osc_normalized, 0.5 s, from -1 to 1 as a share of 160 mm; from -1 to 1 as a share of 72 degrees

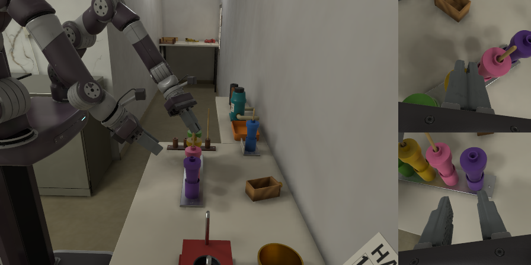R 453 -188 179, 65 27 -71, 38 -93 0, 34. L 560 -28 167, 54 -46 -71, -65 -76 0, 4. Base. Camera 581 -889 519, -1 92 -39, 100 2 2

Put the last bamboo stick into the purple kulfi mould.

[0.002, 0.000, -0.001, 0.000, 0.000, 0.000, 0.27, 0.001, 0.004, 0.008, -0.001, 0.000, 0.005, 0.48, 0.000, 0.000, 0.000]
